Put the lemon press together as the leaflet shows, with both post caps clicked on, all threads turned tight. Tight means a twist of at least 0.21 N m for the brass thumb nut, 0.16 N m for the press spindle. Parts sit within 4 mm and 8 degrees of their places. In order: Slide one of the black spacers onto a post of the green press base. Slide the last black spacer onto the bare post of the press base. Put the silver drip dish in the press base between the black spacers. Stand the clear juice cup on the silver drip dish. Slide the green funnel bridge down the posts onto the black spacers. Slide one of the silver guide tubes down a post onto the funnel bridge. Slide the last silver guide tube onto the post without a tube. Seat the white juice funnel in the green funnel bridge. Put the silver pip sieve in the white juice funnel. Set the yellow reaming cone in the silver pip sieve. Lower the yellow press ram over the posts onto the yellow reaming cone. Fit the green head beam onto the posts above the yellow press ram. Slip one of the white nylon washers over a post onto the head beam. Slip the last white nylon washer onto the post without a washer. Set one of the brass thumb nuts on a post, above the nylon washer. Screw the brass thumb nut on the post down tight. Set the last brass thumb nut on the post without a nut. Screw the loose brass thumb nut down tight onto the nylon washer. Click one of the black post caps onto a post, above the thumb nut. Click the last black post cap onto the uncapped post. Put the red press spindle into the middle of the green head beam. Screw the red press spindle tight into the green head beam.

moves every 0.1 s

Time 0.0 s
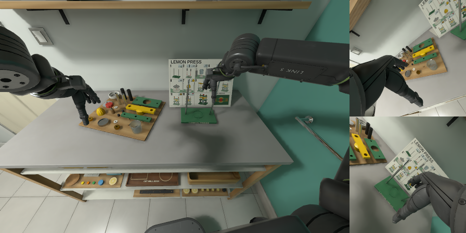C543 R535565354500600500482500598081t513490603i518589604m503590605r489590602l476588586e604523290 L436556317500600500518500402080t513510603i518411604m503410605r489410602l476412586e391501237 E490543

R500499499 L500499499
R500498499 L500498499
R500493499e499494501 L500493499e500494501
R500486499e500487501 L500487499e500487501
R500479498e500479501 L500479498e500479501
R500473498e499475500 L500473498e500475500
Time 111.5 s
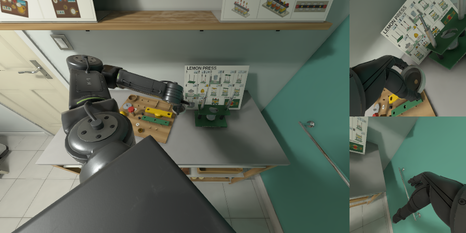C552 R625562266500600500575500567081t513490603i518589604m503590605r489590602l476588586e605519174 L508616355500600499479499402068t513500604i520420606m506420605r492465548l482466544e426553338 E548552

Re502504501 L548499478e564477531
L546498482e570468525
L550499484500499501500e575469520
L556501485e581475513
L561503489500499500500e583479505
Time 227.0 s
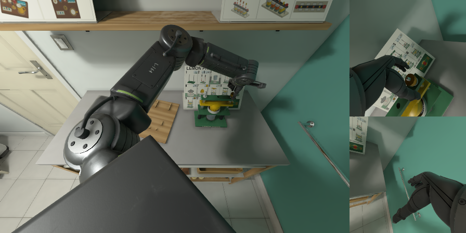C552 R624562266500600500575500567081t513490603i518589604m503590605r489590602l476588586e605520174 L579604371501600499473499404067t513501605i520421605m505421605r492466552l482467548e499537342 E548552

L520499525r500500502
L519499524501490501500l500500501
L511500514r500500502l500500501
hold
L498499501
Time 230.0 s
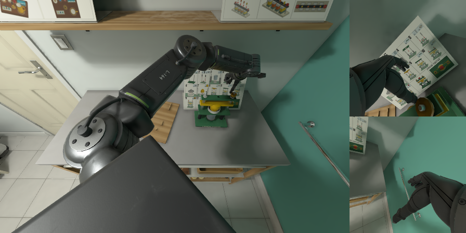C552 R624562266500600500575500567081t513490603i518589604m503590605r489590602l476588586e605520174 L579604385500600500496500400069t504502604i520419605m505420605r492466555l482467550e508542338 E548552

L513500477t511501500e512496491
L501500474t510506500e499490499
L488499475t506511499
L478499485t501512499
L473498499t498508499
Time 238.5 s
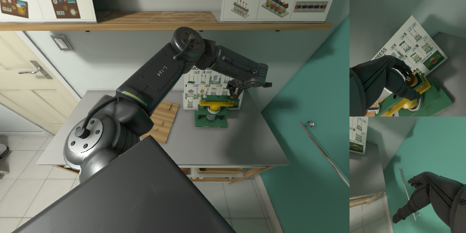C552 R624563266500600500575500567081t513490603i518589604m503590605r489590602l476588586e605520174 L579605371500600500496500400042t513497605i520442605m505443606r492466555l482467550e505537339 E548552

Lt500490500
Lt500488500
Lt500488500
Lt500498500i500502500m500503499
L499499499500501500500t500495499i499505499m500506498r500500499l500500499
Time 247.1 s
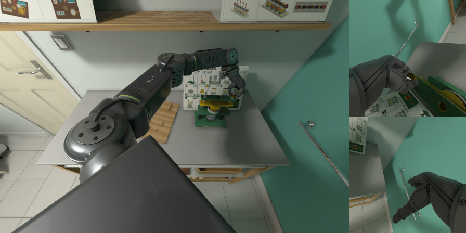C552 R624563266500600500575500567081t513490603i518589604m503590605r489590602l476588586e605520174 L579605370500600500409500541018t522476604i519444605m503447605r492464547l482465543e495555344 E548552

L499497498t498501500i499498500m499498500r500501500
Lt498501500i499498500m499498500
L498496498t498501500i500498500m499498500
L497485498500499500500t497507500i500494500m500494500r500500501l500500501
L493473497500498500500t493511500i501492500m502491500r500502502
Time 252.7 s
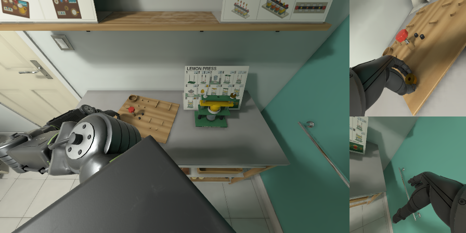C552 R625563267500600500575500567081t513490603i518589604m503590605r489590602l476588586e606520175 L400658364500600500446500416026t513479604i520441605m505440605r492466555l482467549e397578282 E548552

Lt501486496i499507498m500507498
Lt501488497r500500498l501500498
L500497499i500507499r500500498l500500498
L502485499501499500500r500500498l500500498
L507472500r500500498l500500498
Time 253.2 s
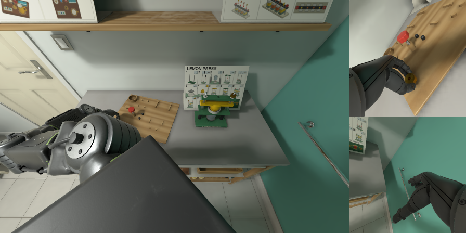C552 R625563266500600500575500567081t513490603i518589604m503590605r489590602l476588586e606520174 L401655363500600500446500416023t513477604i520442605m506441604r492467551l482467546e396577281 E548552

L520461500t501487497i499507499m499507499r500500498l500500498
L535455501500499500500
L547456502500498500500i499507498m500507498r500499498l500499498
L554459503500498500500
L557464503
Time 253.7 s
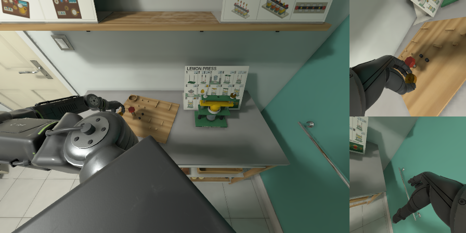C552 R625563267500600500575500567081t513490603i518589604m503590605r489590602l476588586e606520175 L417636365498600501449500414023t513478604i520442605m505442605r492466548l482466544e392557283 E548552

L559467503500498499500e503454526
L561469502r499499499l500499499e504472521
L562470502500498498500e503493514
L561470502500497499500e503509513
L560471503500496499500e503515516
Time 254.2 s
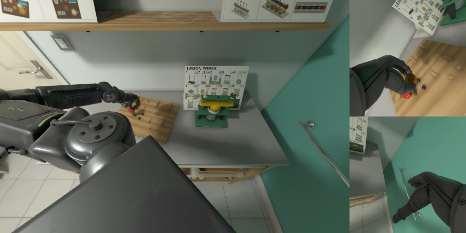C552 R625563266500600500575500567081t513490603i518589604m503590605r489590602l476588586e606520174 L442624366499600500451500413023t513478604i520442605m506442605r491465547l482465543e393547291 E548552

L560471503500496499500e506516522
L560472504501496499500
L561473504501496500500
L561474503500496500500
L562475503500495499500
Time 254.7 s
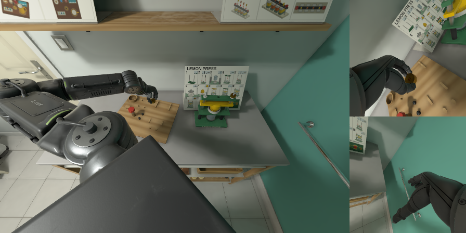C552 R625563266500600500575500567081t513490603i518589604m503590605r489590602l476588586e606520174 L471612368499600500457500410023t513478604i520442605m506442605r491465547l482465543e398552305 E548552

L562475503500495499500
L562476502501494499500
L562477502500493500500
L562477503500491500500
L562478503500490500500
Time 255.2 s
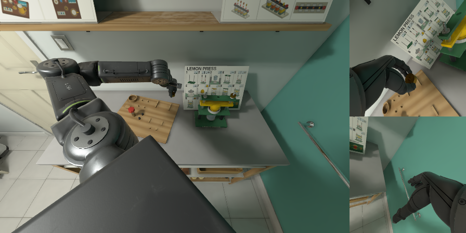C552 R625563266500600500575500567081t513490603i518589604m503590605r489590602l476588586e606520174 L499602370500600500467500405023t513478604i520442605m506442605r491465547l482465543e415551329 E548552

L560480502501489500500
Re500500502 L558482501501489500500e562484538
L558483501500488499500e568470532
L559482502501487500500e573456525
L559484503501488500500e576452516
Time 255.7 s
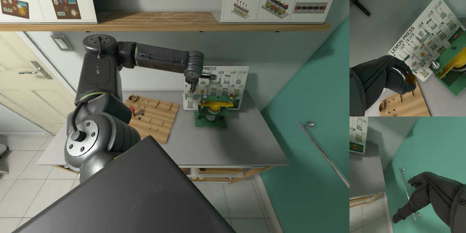C552 R624563266500600500575500567081t513490603i518589604m503590605r489590602l476588586e606520174 L526595371500600499485499401023t513478604i520442605m506442605r491465547l482465543e443542346 E548552

L558488503501489500500e576455507
L547495502501492500500e564464500
L530504501501495500500e544479498
L514508500501497499500e525491498
L504506500e511499500
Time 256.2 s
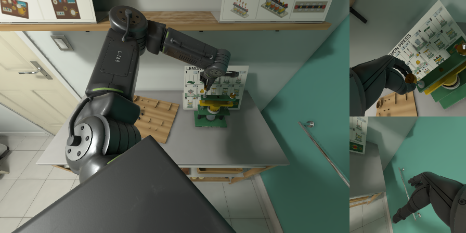C552 R624563266500600500575500567081t513490603i518589604m503590605r489590602l476588586e605520174 L541594372499600500496500400023t513478604i520442605m506442605r491465547l482465543e466527347 E548552

hold
hold
L499500499
hold
L499500498
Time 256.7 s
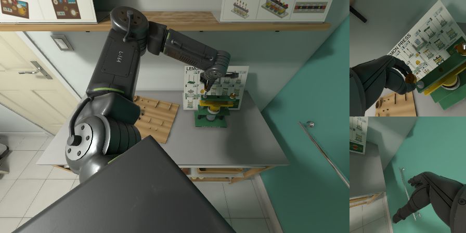C552 R624563266500600500575500567081t513490603i518589604m503590605r489590602l476588586e605520174 L542595372500600500496500400023t513478604i520442605m506442605r491465547l482465543e467528347 E548552

L499500498
L499502498
L499504498
L499505499
L499505499
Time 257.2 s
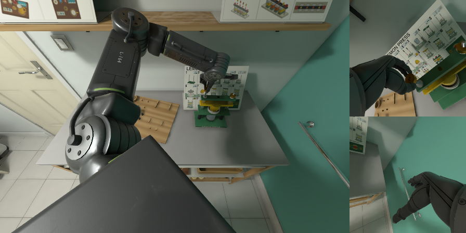C552 R624563266500600500575500567081t513490603i518589604m503590605r489590602l476588586e605520174 L542597372500600500496500400023t513478604i520442605m506442605r491465547l482465543e468529347 E548552

L499505499499500500500
L499505499
L499505499
L499505499
L499505499
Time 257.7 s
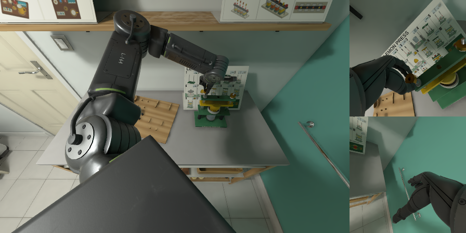C552 R624563266500600500575500567081t513490603i518589604m503590605r489590602l476588586e605520174 L542599372500600499496499400023t513478604i520442605m506442605r491465547l482465543e468530347 E548552

L499505499
L499506499
L499506499
L499506499t502486497r500499499
L499505499
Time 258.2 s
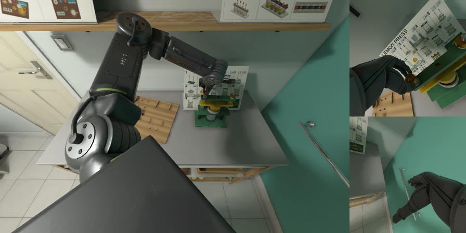C552 R624563266500600500575500567081t513490603i518589604m503590605r489590602l476588586e605520174 L542602372500600499496499400023t513478604i520442605m506442605r491464547l482465543e469531348 E548552

L499505499
L499505500
L499504500
hold
hold
hold
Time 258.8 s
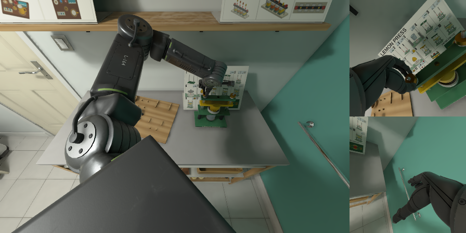C552 R624563266500600500575500567081t513490603i518589604m503590605r489590602l476588586e606520174 L542604372500600500496500400023t514478605i520443605m506443605r491464547l482465543e469532348 E548552

L500501499500523500500
L500501499500546500500t501488496i499505499m500505498e460520502
L499500499500562500500m500504499
L498500500501567499500t500490497i499503500e453526498
L498500500500565499500t500488497i499505499m500506498
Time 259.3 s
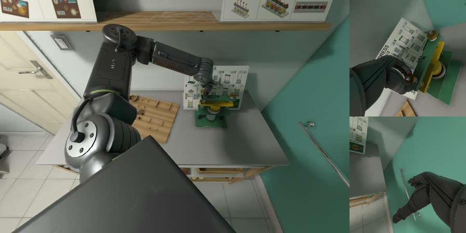C552 R624562266500600500575500567081t513490603i518589604m503590605r489590602l476588586e606520174 L542604372498600499437498422021t515477604i520443605m505442605r491464547l482465543e455538348 E548552

L499500500500562499500
L500500500500559498500t499488497
L500500501500558498500
L500500501500558498500t498487496e515512504
L500500500500562498500
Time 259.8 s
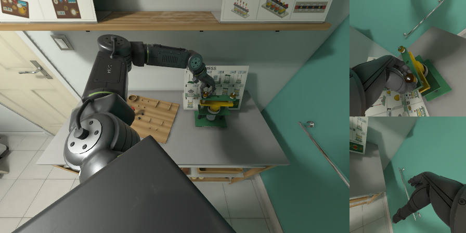C552 R624562266500600500575500567081t513490603i518589604m503590605r489590602l476588586e606520174 L542604372498600500400498502021t515477604i520443605m505442604r491464547l482465543e452543349 E548552

L500500500499566498500
L501500499499568498500
L501500499498552498500t498493498i499504499m500504499
Re500500500 L501500499499509498500t500499500i500501500m500501500e510501501
L501500499500467500500t500501500i500499500m500499500
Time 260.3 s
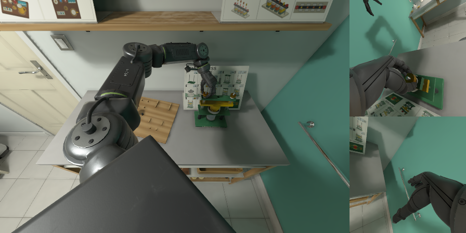C552 R624563266500600500575500567081t513490603i518589604m503590605r489590602l476588586e605520174 L542604372500600500430500571022t516478604i520443605m505443604r491464547l482465543e467549350 E548552

L500500499501442500500t499501500i500498500m500498500
L499499499500436500500t499501500i500498500m500497500e459484494
L500498499500438498500t500501500i500498500m500497500
L500498498500441498500t500508500i500493500m500493500r500501502l500500501
L501499497500443498500t499516499i500488500m500488500r500501503l500501503e489493497
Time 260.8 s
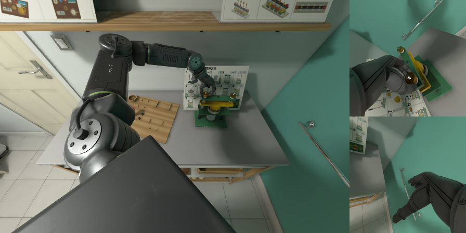C552 R624563266500600500575500567081t513490603i518589604m503590605r489590602l476588586e606520174 L542605372498600500401498489031t515482604i520438605m505438605r491464547l482465543e451542348 E548552

L501498497500442499500t498519500i500484500m500483501r500502506l501502506
L501498499501439499500t498516500i500485500m500485500r500500504
L501497501502436499500m500491500r500500502l500500502
L501498501503433499500r500500502l500500502
L501498500502432500500t500501500e551489504
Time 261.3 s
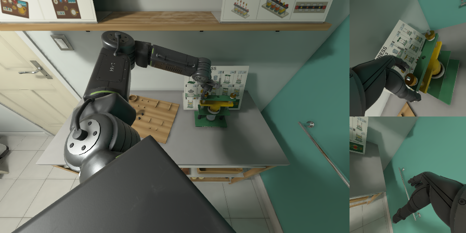C552 R624563266500600500575500567081t513490603i518589604m503590605r489590602l476588586e606520174 L542605372499600498441498419069t513502604i520420605m505420605r491466552l482467548e456541349 E548552

L507499509502446500500e555485501
L519498524502469501500r500500502e551490499
L521498526e537496498
L513499517
L504499507501499500500
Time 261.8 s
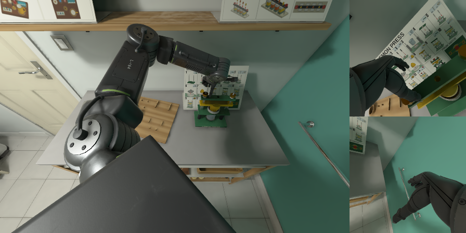C552 R624563266500600500575500567081t513490603i518589604m503590605r489590602l476588586e605520174 L548605380500600499495499400070t513502604i520419605m506419605r491466555l482467550e473537349 E548552

hold
hold
L497499498
L489499494
L479499491
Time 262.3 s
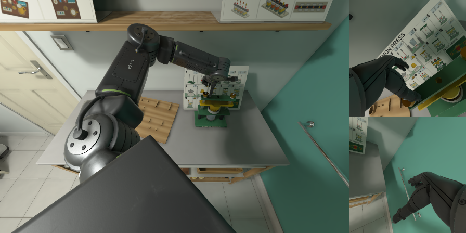C552 R624563266500600500575500567081t513490603i518589604m503590605r489590602l476588586e605520174 L547604380500600500496500400070t513502604i520419605m506419605r491466555l482467550e473537349 E548552

L473499495
L473499503
L479500514
L488500522t496496500
L502500524t496494501
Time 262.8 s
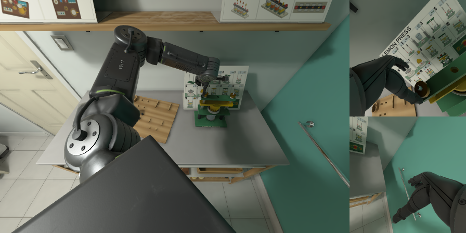C552 R624562266500600500575500567081t513490603i518589604m503590605r489590602l476588586e606520174 L538604382500600500496500400075t512507603i520419605m506419605r491466555l482467550e464538350 E548552

L513499521t499493501e519498500
L522500509t502494501
L524499497t504497501
L518499484t503500500
L508498477t503503500
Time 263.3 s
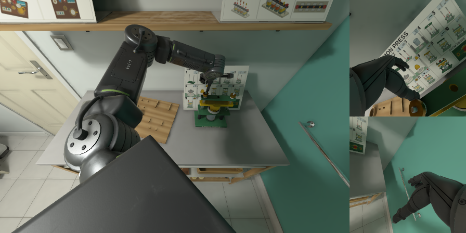C552 R624563266500600500575500567081t513490603i518589604m503590605r489590602l476588586e605520174 L545605385500600500496500400065t512497605i520419605m506419605r491466555l482467550e472538349 E548552

L495499475t501505499
L484499479t500509499
L477499490t497509499
L474500501t494508499
L479500514t492504499e485501500
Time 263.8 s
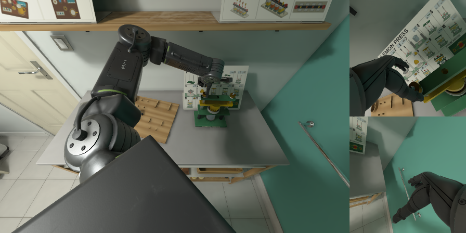C552 R624563266500600500575500567081t513490603i518589604m503590605r489590602l476588586e605520174 L541604378500600500496500400072t518504604i520419605m506419605r491466555l482467550e466538349 E548552

L488500522t493499500e495500500
L502500523t496497500e508499500
L514500518t500496501
L522499507t503496501
L523498496
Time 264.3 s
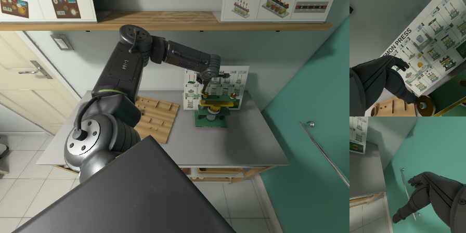C552 R624563266500600500575500567081t513490603i518589604m503590605r489590602l476588586e606520174 L542605387499600500496500400070t504502604i520419605m506419605r491466555l482467550e469538349 E548552

L518498484t509499501
L510499476t510503500
L498500474t508506499
L486499477t505511499
L477499488t500510499
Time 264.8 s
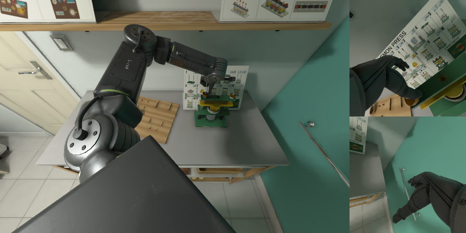C552 R624563266500600500575500567081t513490603i518589604m503590605r489590602l476588586e605520174 L544605379500600500496500400068t518500605i520419605m506419605r491466555l482467550e470537349 E548552

L474499501t498507499e480499500
L480500514t496503499
L490500522t495500500
L503501523t496497501
L514500519t498494501
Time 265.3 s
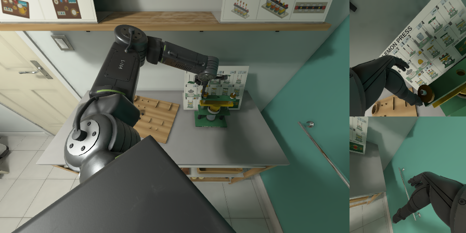C552 R624563266500600500575500567081t513490603i518589604m503590605r489590602l476588586e606520174 L538605385500600500496500400078t511510603i520419605m506419605r491466555l482467550e465538350 E548552

L522500508t501492502
L524499497t505492502
L520499485t510495502
L512499476t511500501
L498499473t509504500e499494499
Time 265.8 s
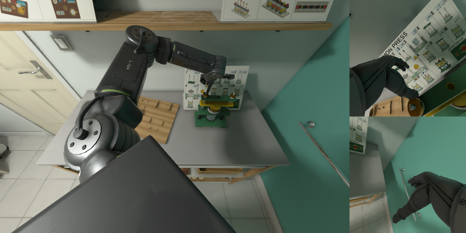C552 R624563266500600500575500567081t513490603i518589604m503590605r489590602l476588586e605520173 L546605383500600500496500400061t513493606i520419605m506419605r491466555l482467550e472538348 E548552

L486499476t505509499e489496500
L477498488t501508499e481497500
L475499502t496507499
L480500515t495504499
L489501522t493500500
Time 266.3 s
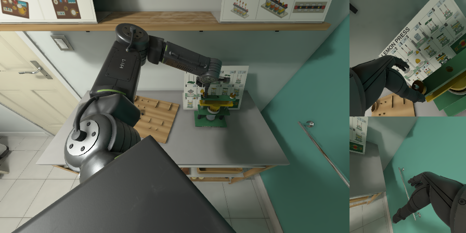C552 R624563266500600500575500567081t513490603i518589604m503590605r489590602l476588586e605520174 L539605379500600500496500400075t520507604i520419605m506419605r491466555l482467550e465537350 E548552

L502500524t493495501
L513500520t497493501
L522500509t500492501
L524499497t504492501
L520499484t508495501
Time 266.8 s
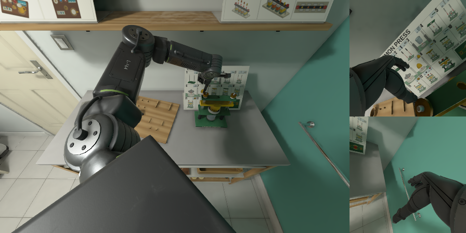C552 R624563266500600500575500567081t513490603i518589604m503590605r489590602l476588586e606520174 L544605386500600500496500400066t505499604i520419605m506419605r491466555l482467550e471538349 E548552

L512499477t509501501
L505499480t508505501
Lt505509500
Lt501507499
L499499499t498503499
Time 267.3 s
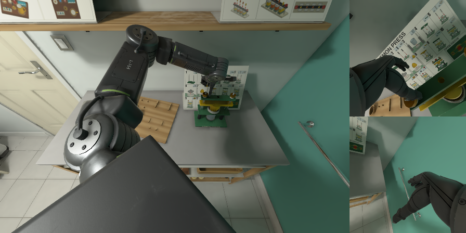C552 R624563266500600500575500567081t513490603i518589604m503590605r489590602l476588586e605520174 L546605381500600500496500400069t516501605i520419605m506419605r491466555l482467550e473538349 E548552

Lt497501500
L498500498
L492500493e495497500
L484499489t499500500e487496500
L477499493
